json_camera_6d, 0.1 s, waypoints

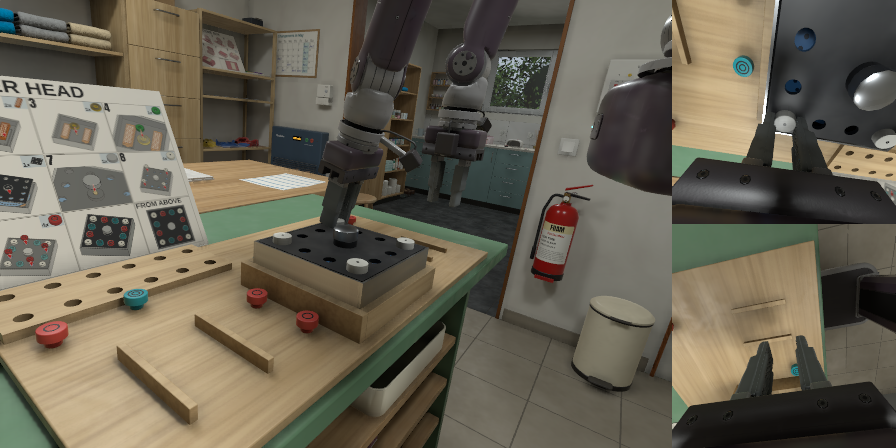R 198 -49 698, -10 95 28, 79 25 -56, 31. L -1 -12 628, -27 87 41, -60 18 -78, 24. Base. Camera 262, 9 -95 -28
{"right": {"position": [0.198, -0.049, 0.698], "rotation": [0.603, -0.169, 0.780, 0.792, 0.247, -0.558], "gripper": 0.031}, "left": {"position": [-0.001, -0.012, 0.628], "rotation": [0.758, 0.451, -0.470, -0.595, 0.185, -0.782], "gripper": 0.024}, "base": [0.000, 0.000, 0.000]}

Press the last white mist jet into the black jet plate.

{"right": {"position": [0.198, -0.049, 0.698], "rotation": [0.604, -0.166, 0.780, 0.791, 0.249, -0.559], "gripper": 0.031}, "left": {"position": [-0.002, -0.011, 0.628], "rotation": [0.763, 0.444, -0.469, -0.590, 0.185, -0.786], "gripper": 0.012}, "base": [0.000, 0.000, 0.000]}
